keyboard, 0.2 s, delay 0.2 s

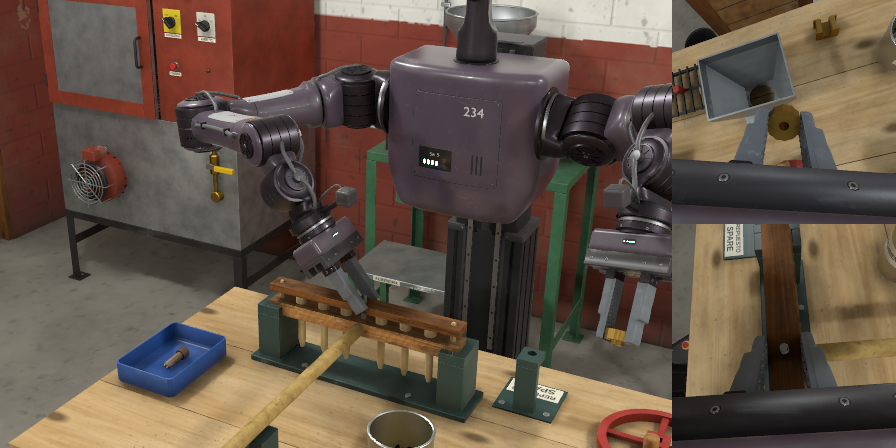R 44 633 1222, 56 77 -31, -48 0 -88, 29. L 339 534 948, -27 82 -50, -66 22 72, 27. Base. Camera 1631, 0 38 92, 100 0 0

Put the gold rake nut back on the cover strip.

R> z19 L> x27
